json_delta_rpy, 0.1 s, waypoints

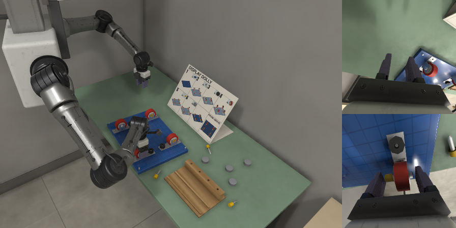R 356 -243 67, 0 0 -100, 19 -98 0, 72. L 509 210 149, 0 0 -100, 46 -89 0, 36. Base. Camera 114 -1117 1052, 32 70 -63, 93 -37 6

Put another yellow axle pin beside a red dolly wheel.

{"right": {"position": {"x": 0.1, "y": -1.2, "z": 36.7}, "rotation": {"roll": 0.1, "pitch": -0.1, "yaw": -0.4}}, "left": {"position": {"x": -0.2, "y": 0.3, "z": 0.0}, "rotation": {"roll": 0.0, "pitch": 0.0, "yaw": 0.1}}, "base": {"forward": -0.1, "left": 0.0, "turn_left": 0.0}}
